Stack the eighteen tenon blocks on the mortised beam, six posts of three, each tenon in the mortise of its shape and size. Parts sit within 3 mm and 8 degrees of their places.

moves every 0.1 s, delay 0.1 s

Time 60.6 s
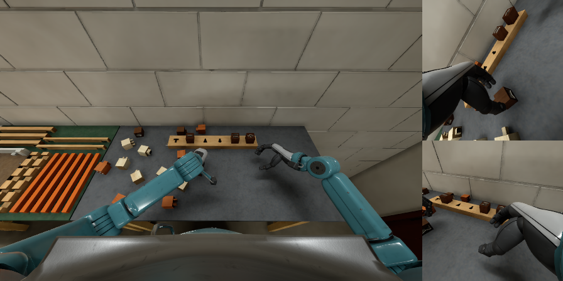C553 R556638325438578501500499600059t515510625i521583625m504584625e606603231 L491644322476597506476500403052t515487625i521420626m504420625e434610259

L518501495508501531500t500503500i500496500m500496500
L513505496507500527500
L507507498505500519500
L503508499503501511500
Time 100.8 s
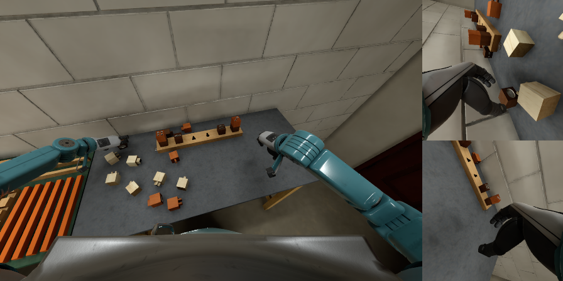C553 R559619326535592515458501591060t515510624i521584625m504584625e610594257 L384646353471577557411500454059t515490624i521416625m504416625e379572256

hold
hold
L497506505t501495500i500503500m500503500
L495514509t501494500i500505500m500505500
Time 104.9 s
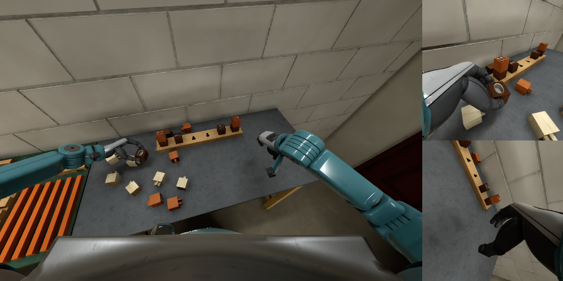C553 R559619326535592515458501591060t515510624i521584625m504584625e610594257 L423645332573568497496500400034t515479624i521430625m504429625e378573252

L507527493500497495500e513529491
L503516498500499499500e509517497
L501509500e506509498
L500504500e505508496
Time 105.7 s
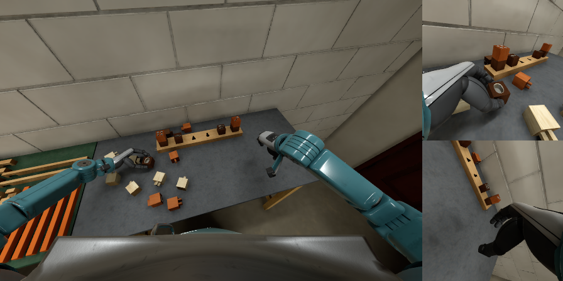C553 R559619326535592515459501591060t515510624i521584625m504584625e610594257 L425653331576565499499500400034t515479624i521430625m504429625e384586247

Le512517491
Le514517491
Le516518492
Le518519493
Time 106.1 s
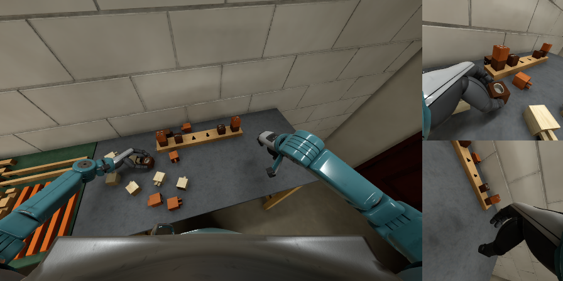C553 R559619326535592515459501591060t515510624i521584625m504584625e610594257 L425653331576565499499500400034t515479624i521430625m504429625e389593243

Le520519494
Lt501481495i500512497m501506498e520517496
Lt500494499i500504499m500502499
L500499500t500501500i500499500m500499500
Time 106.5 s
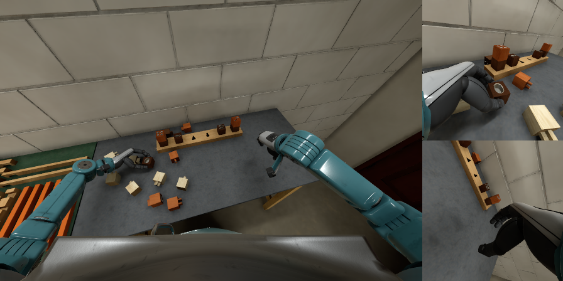C553 R559619326535592515458501591060t515510624i521584625m504584625e610594257 L425653331576565500499500400035t515479624i521430625m504429625e397600240

Lt500501500i500499500
Lt500501500i500498500m500498500
Lt500502500i500498500m500497500
L501499500500500502500t500506500i500493500m500493500
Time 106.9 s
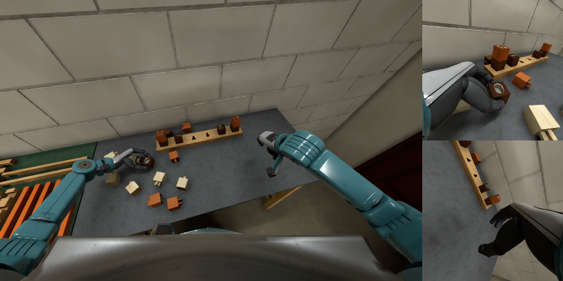C553 R559619326535592515459501591060t515510624i521584625m504584625e610594257 L425653331576565499499500400039t515481624i521427625m504427625e398601240

L502499500500500510500t500508500i500492500m500492500
L503498500500500518500t500506500
L505497500500500526500t500502500e483487493
L507498499500500531500e487490495
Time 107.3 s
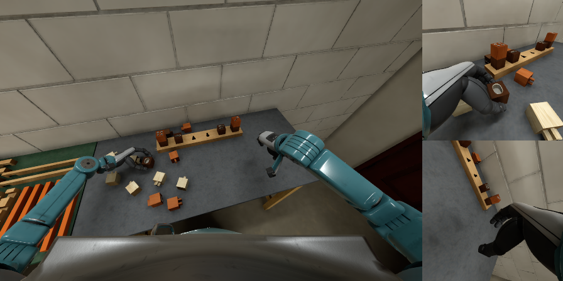C553 R559619326535592515459501591060t515510624i521584625m504584625e610594257 L425653330557582499499499400054t515488624i521419625m504419625e393597237

L507498499501500533500e498498499
L506498500501500534500
L506498501501500535500
L506499501501500536500
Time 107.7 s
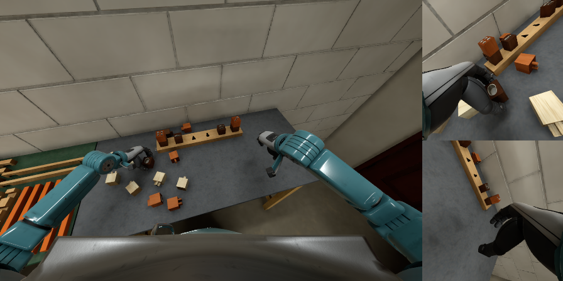C553 R559619326535592515459501591060t515510624i521584625m504584625e610594257 L427653330512599499499500400054t515488624i521419625m504419625e395599238

L506500501501499536500
L506501501500499536500
L506502500500500535500
L506502500500500534500
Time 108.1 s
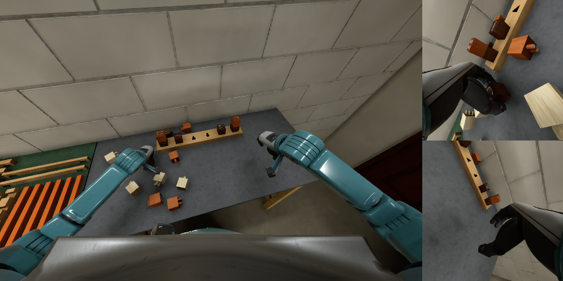C553 R559619326535592515459501591060t515510624i521584625m504584625e610594257 L427653330462593500500500400054t515488624i521419625m504419625e406606244

L505502499500500528500
L503501500500500520500
L501501500499500510500
L500501500499500504500
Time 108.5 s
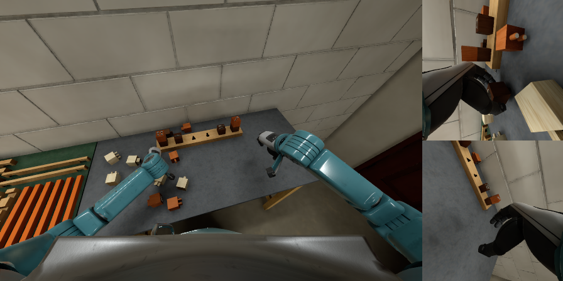C553 R559619326535592515459501591060t515510624i521584625m504584625e610594257 L428653330437578500501501400054t515488624i521419625m504419625e413608248

hold
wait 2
Lt500494500i500505500m500505500
L500499499500501500500
Li500505500m500505500
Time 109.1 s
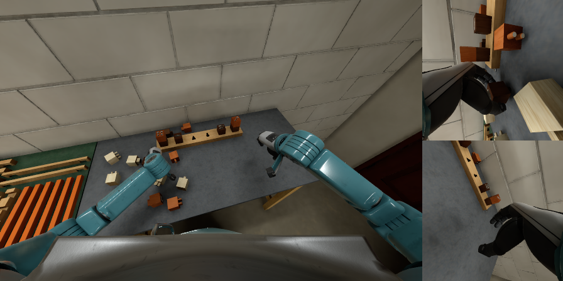C553 R559619326535592515459501591060t515510624i521584625m504584625e610594257 L428653330436577500501500400050t515485624i521421625m504421625e414608248

L500501499t500496500i500505500m500505500
Lt500496500i500505500m500505500
Lt500496500i500505500m500505500
Lt500496500i500505500m500505500
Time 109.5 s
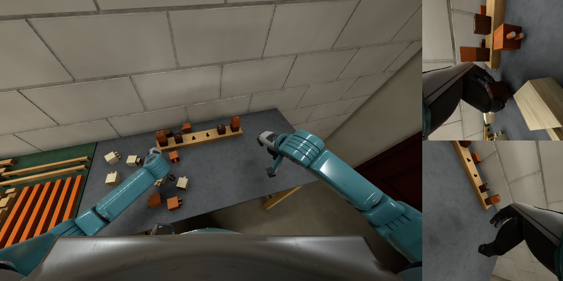C553 R559619326535592515459501591060t515510624i521584625m504584625e610594257 L428653330436576500500500400040t515481624i521427625m504426625e414608248

L500499500t500499500i500501500m501500500
L500496500t501490498i500505499m500502499
L500492500t502479495i500511497m500505498
L499487500t502473492i499516495m500508497
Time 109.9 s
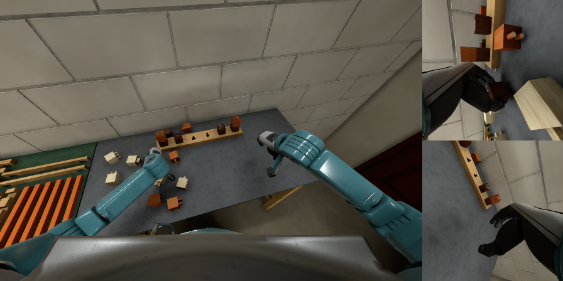C553 R559619326535592515459501591060t515510624i521584625m504584625e610594257 L428652330436577500500500400037t515480625i521428625m504428625e414608248

L499483500t502475493
L500483500t502475493i499518496m500510498
L500486500
L500492501
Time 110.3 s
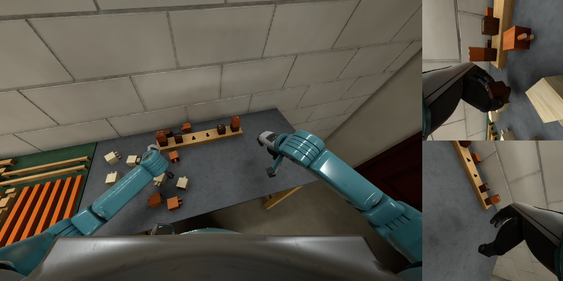C553 R559619326535592515459501591060t515510624i521584625m504584625e610594257 L428646330436577500500500400035t515478624i520429625m504429625e413608249

Lt502474493i500517495
hold
hold
L510496499500502500500
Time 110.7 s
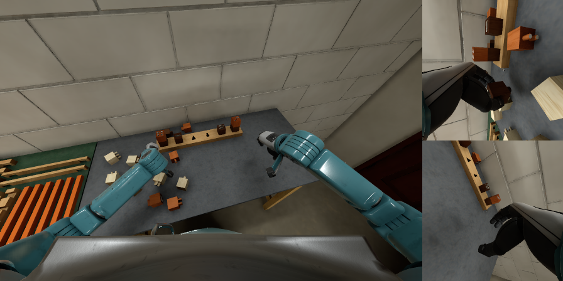C553 R559619326535592515459501591060t515510624i521584625m504584625e610594257 L428644330436577500500500400034t515478624i521429625m504429625e413607249

L522492498500505500500e505501505
L537489500500513500500
L548489503499521500500
L557490509499528500500
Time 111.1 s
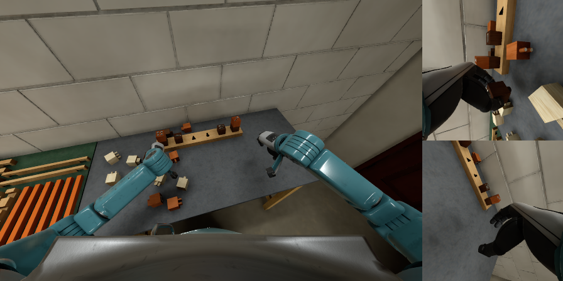C553 R559619326535592515459501591060t515510624i521584625m504584625e610594257 L436641330436576506491500400034t515478624i521429625m504429625e414608251

L560492515499533500500
L558495522499535500500
L555497529499536500500e503488529
L552499535500535500500e503484535
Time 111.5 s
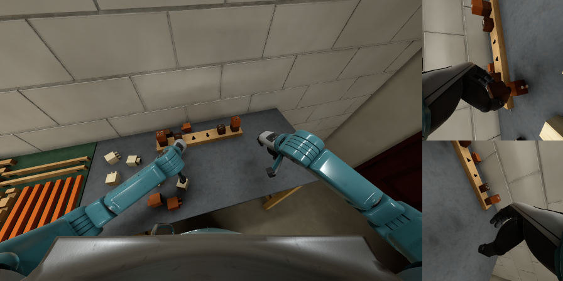C553 R559619326535592515459501591060t515510624i521584625m504584625e610594257 L461638337444576532448498415034t515478624i521429625m504429625e418607257

L549501539499534499500
L546503543499532499500
L542504546499529499500
L536507546500524499500
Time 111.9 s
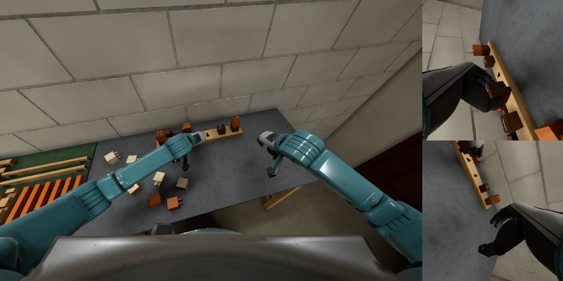C553 R559619326535592515459501591060t515510624i521584625m504584625e610594257 L483638354465576554414497449034t515478624i521429625m504429625e422599273

L529508544500518499500
L519508533500510499500
L511508521500504499500
L505508510
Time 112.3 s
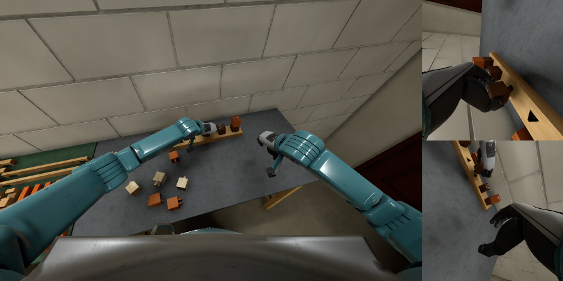C553 R559619325535592515459501591060t515510624i521584625m504584625e610594257 L496641372481577561404497474034t515478624i521429625m504429625e432589287

L501505503500501500500
L499503500
hold
hold
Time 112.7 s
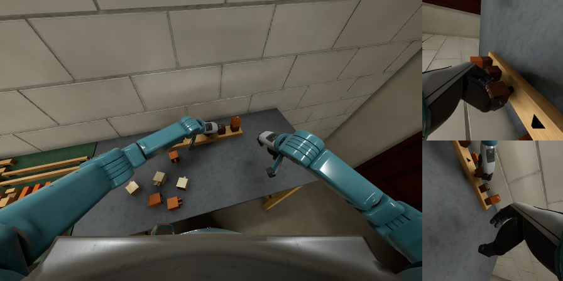C553 R559619326535592515459501591060t515510624i521584625m504584625e610594257 L498644374482577562403497476034t515478624i521429625m504429625e436588289

Lt501474493m501509497
hold
hold
L500502501501499500500
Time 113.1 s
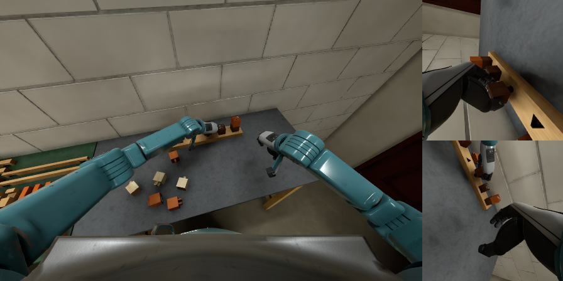C553 R559619326535592515459501591060t515510624i521584625m504584625e610594257 L497644374482577561403497476034t515479624i521430625m504429625e436588289

L501503501
L501505500
L501505500
L500506499
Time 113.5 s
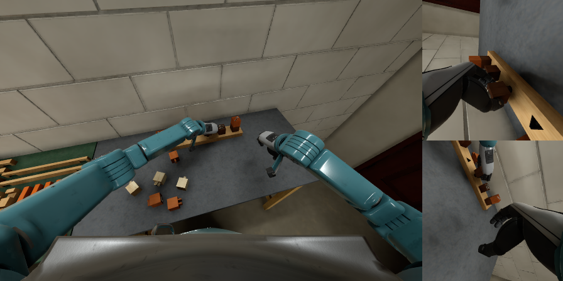C553 R559619326535592515459501591060t515510624i521584625m504584625e610594257 L497646374481576562403497475034t515479624i521430625m504429625e437589289

L500507499
L499509500
L499508500
L499505500
